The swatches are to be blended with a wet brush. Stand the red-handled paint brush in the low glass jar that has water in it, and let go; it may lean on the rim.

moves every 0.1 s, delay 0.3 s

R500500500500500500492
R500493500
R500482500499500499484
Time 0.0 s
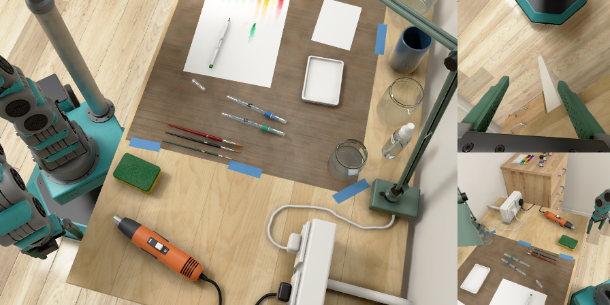C567 R404762301500600500586500550080e373680351

R500470500498499499500
R500461501497498499485
R504455504495496497500
R509451509494493496492
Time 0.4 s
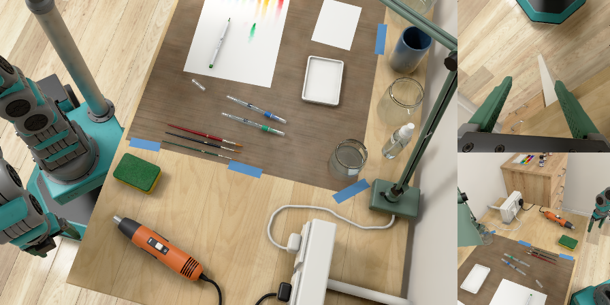C567 R404757301501600499586500550066e372679352

R516454516493491495500
R523460525494489494492
R529469532495488493500
R533477536495488493492
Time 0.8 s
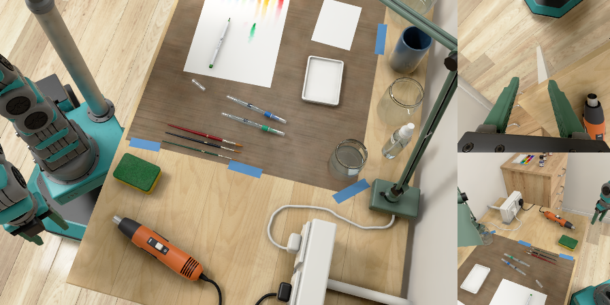C567 R407737304506599491582500557047e371674359

R534484539496488494500
R535489541498488494491
R536494542499488494500
R536498542498489495500
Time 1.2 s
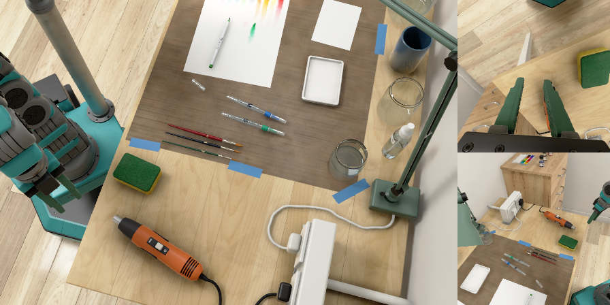C567 R420725318517597484571499570031e370671372

R526500532499492496500e499502511
R512500514500496498500e493501495
Re491501487
Re491501486
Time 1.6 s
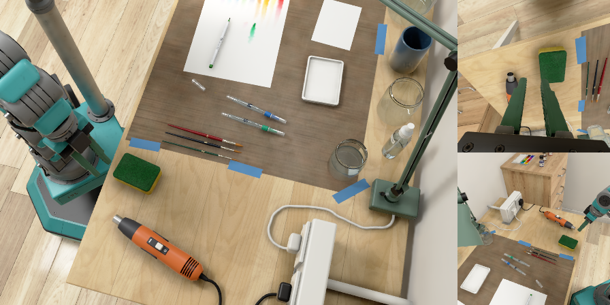C567 R435722336526595484559498581023e371670382

R500500500e492502486
Re492502486
Re493502486
Re494502487
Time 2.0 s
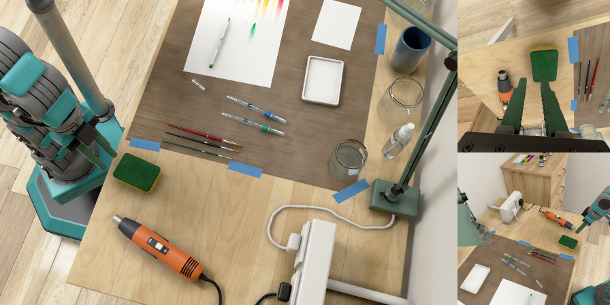C567 R437722338528595485557497582023e368671379

Re495503487
R506500507500497499492
R521501524499493497500
R532502537497490496500e510500513
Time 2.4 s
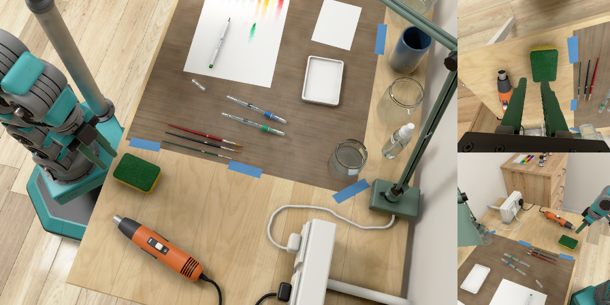C567 R437722338528595485557497582023e365672373

R536503542497489496500e512500515
R536505542497488496500e513500515
R537509540497489495500
R534513537498490496500
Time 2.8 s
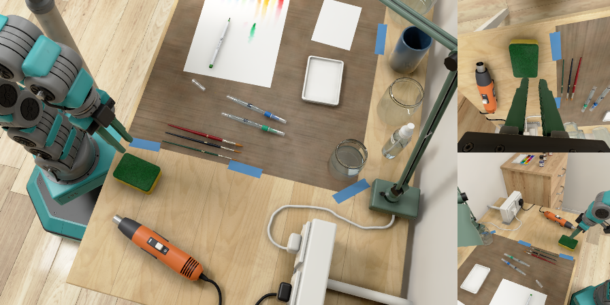C567 R447723349533593485547498588015e367672374

R530515531499493497500
R524516525500495498500
R519516518500497499500
R512514511
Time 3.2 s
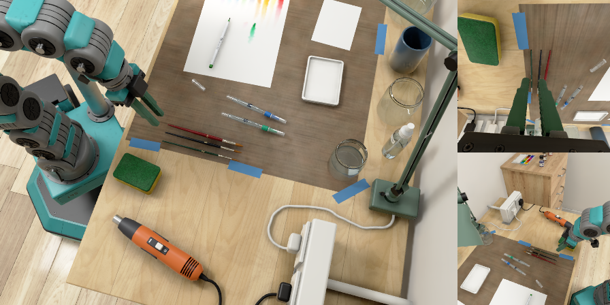C567 R463727366539591486534500594015e374672382

R508511507
R504507504
hold
hold
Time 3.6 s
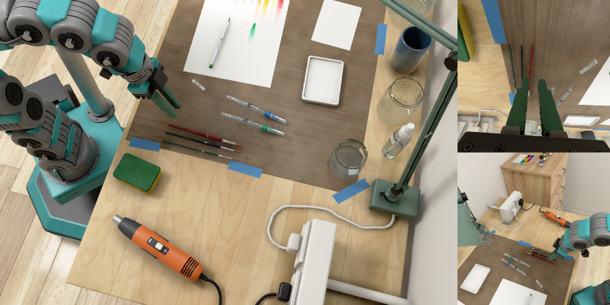C567 R470734373540591486531501595015e381673386

R500499499
hold
hold
hold
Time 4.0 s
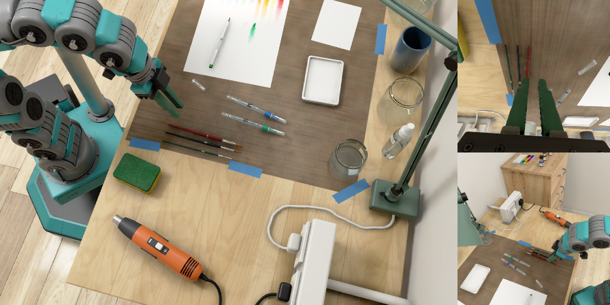C567 R471736374541590487531500595015e382674387

R499499499
hold
R499499499
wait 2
R502511494
R506522490
R507526490
R507525492
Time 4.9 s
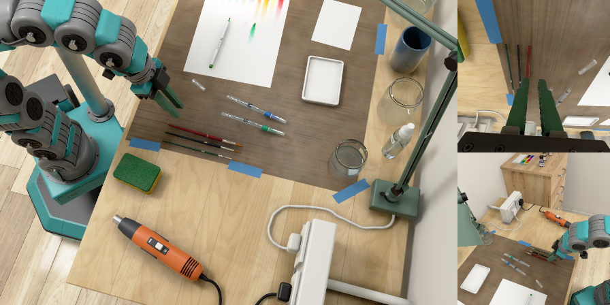C567 R471735374541590487531500595015e382674387

R505520494
R505513496500500500500
R502509498
R501505499
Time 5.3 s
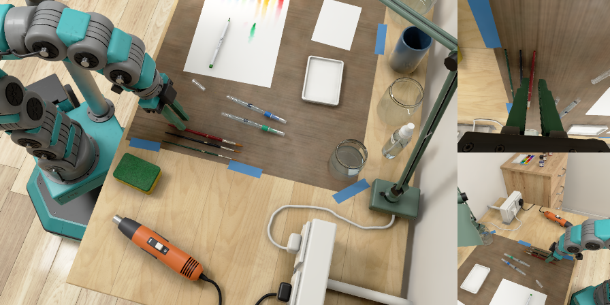C567 R474746370540591487531500595015e385677385

hold
R500500500500500500485
hold
hold
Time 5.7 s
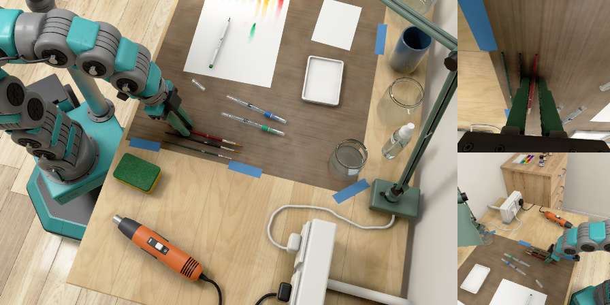C567 R476750369540591487531500595015e387678384

hold
R499500499
hold
hold
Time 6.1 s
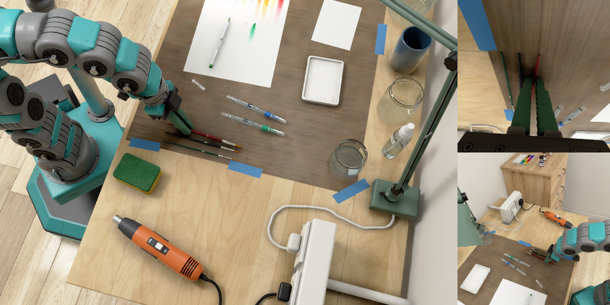C567 R476750369540591487531500595006e388678384

hold
R501490499501501500500
R502479500502501500500
R504472503506504500500
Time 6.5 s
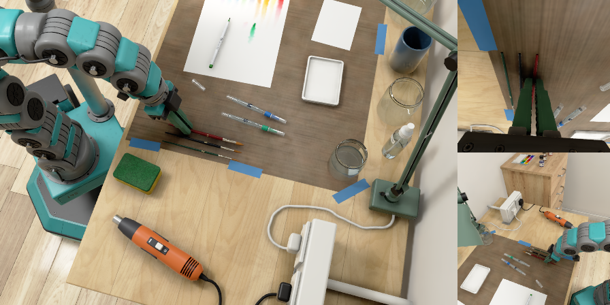C567 R476750369540591487531500595005e387678384

R508469505511507500500
R509471507514508500500
R510471507515509500500
R510472507516509500500
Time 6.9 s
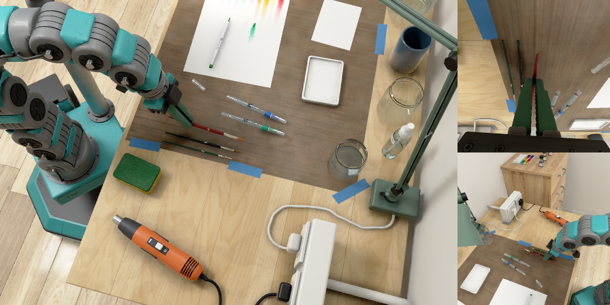C567 R477741370539591491535494594005e388675383

R511473506517509500500e514497477
R514472505517509499500e515498477
R516474504516509500500e518499480
R519475502516510500500
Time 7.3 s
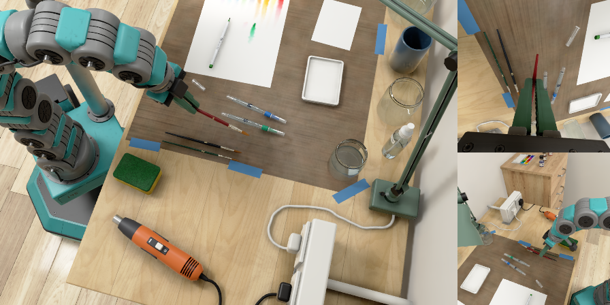C567 R481729373539592507547474584005e394672376

R521477501516510500500
R523478500516510499500
R524481500517509499500
R524482498517509499500
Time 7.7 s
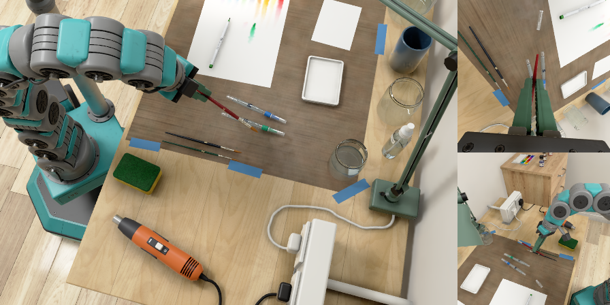C567 R488719375540589521557458571005e402671367

R525482497516510499500
R527485497516510499500
R526485496516510499500
R525487495516510500500
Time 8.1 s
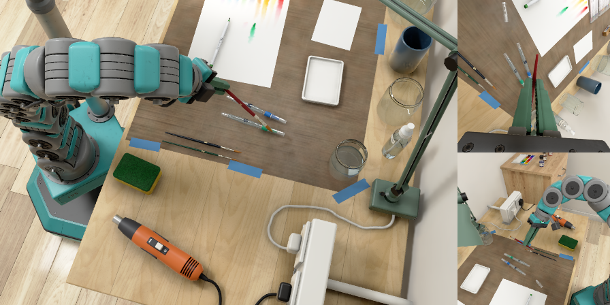C567 R499709374544581538566442547005e411673359

R526486493517510500500
R525487493517510499500
R525489493516509499500
R525488491516510499500
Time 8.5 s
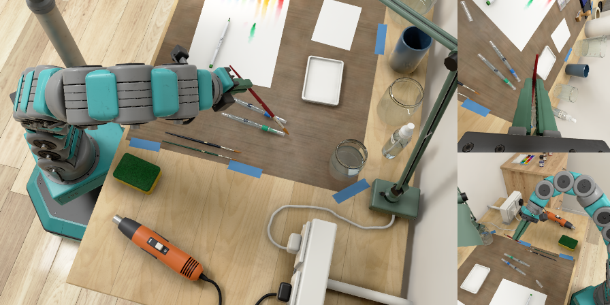C567 R511703372550571549572434522005e421678352

R526488490516510499500
R525489490516510499500
R525491489517510499500
R524491489517510499500
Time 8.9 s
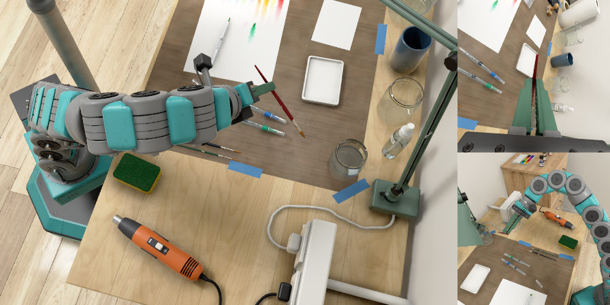C567 R522699368558559557573432496005e429684346

R523490487516510499500
R523491486516510499500
R522493487516510500500
R521494487514509500500
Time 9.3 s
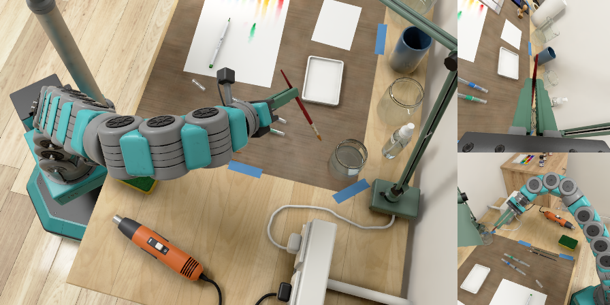C567 R532696364565546561572436473005e435690341

R519496488512508499500
R518499490510507499500
R517500491507505499500
R514501494504503500500
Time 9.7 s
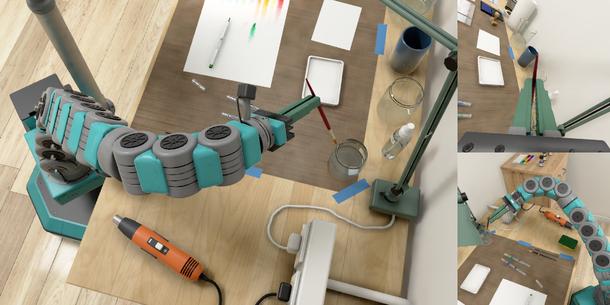C567 R543693357574531560566446448005e440695338

R509501497502502499500
R503500499501501499500
hold
hold
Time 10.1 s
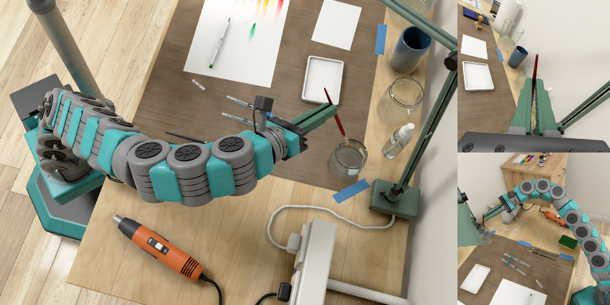C567 R550694354577526558563451439005e444699336

hold
hold
hold
R498498501
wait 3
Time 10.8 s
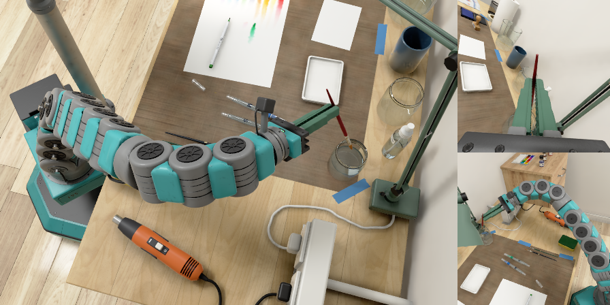C567 R551694354578525558562451438005e445699336

R502509499
R504520498
R507529496
R508534496
R508535496
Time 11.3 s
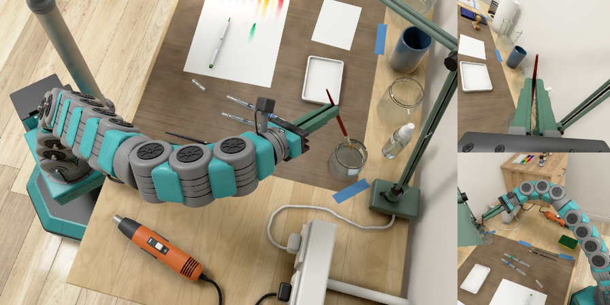C567 R551696354578525558562451438005e445700336

R507531495e506518497
R505525496e507516497
R504519498e504510498
R502512499e505505497
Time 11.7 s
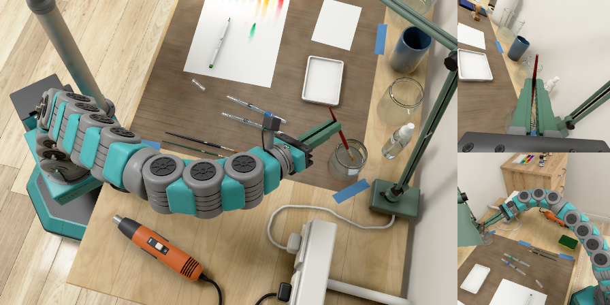C567 R555710352578524558562451438005e445704333

R501507499
hold
hold
hold
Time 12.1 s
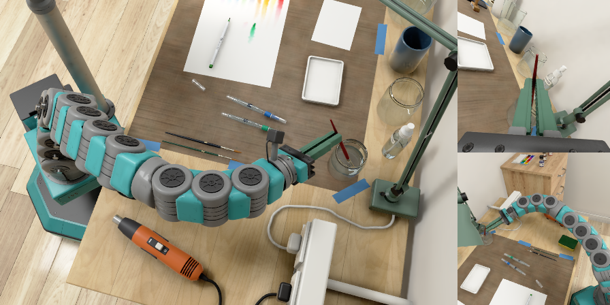C567 R557719350578525558562451438005e446709332

R499499501500500500535
hold
hold
hold
R499498500
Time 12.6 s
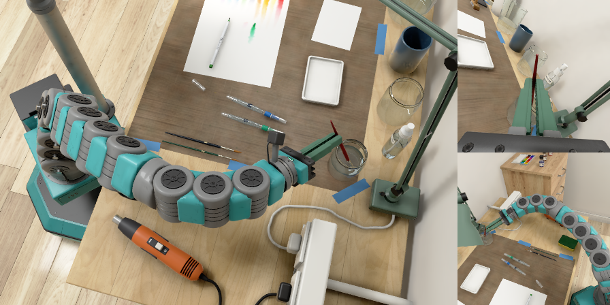C567 R558720350578525558562451438005e446710332

hold
hold
hold
R495497498
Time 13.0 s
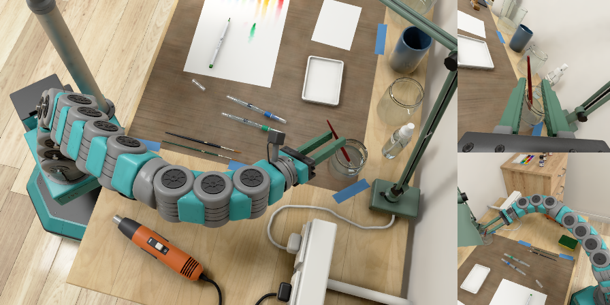C567 R558720350578525558562451438029e446710332

R490495494
R483492488
R477489484
R473485481
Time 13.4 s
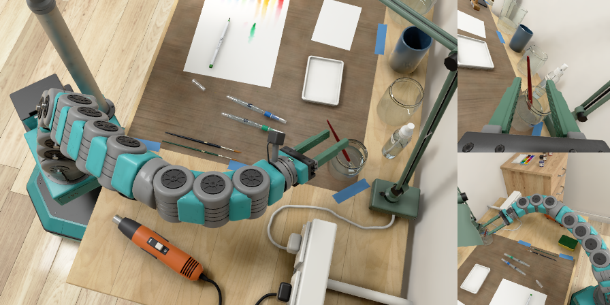C567 R557720350578525558562451438040e446709331

R471481480
R473479480
R477480483
R482483488
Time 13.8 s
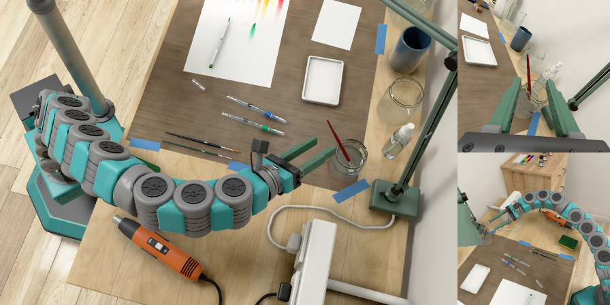C567 R548715343578525558561451438040e438707327

R486487491
R491492495
hold
hold
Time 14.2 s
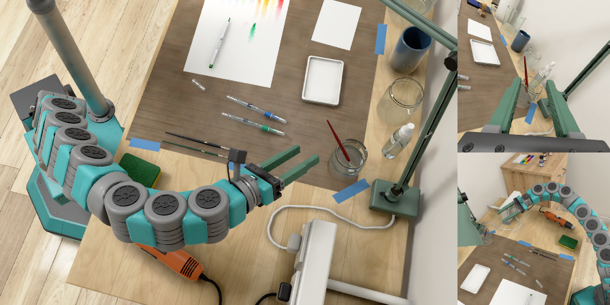C567 R538707336578525557561451438040e432704324

hold
hold
hold
hold
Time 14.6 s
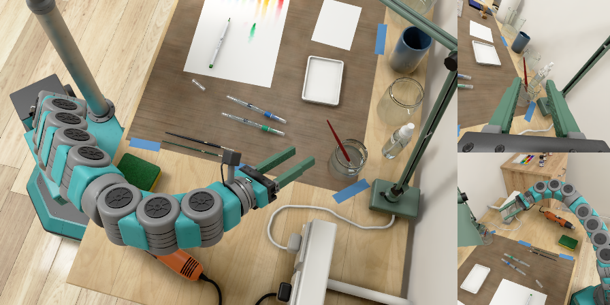C567 R537706334578525558562451438040e431703323

R498499500
hold
hold
hold
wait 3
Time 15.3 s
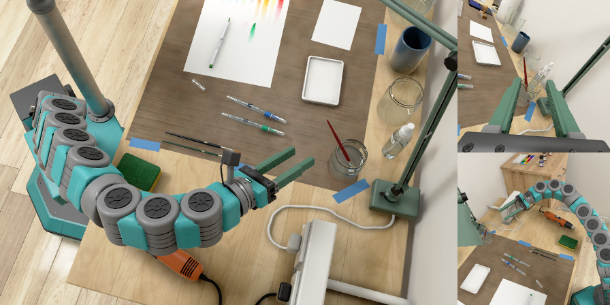C567 R536706334578525558562451438040e431703323

hold
hold
hold
hold
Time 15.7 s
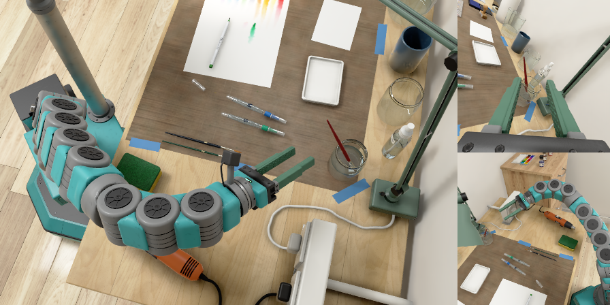C567 R536706334578525558562451438040e431703323

hold
hold
hold
hold
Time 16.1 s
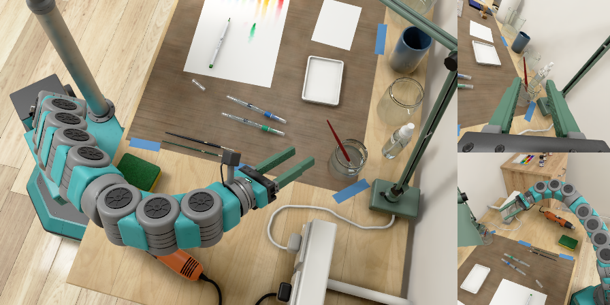C567 R536706334578525558562451438040e431703323

done
